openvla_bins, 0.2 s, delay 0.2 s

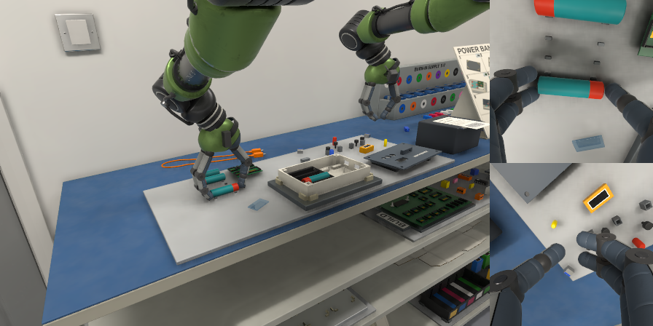R 380 -139 849, 7 93 36, -100 8 1, 12, tips 0 -15 145, 12 14 146, -12 14 146. L -46 52 658, 6 93 35, 88 -21 43, 67, tips 0 43 145, 12 -42 146, -12 -40 147. Base. Camera 308, -7 -93 -36

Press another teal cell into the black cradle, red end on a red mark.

128 128 128 128 128 128 24 128 128 128 128 128 128 128 128 128 128 128 128 128 128 128 121 128 128 128 128 128 128 128 132 128 128 128 128
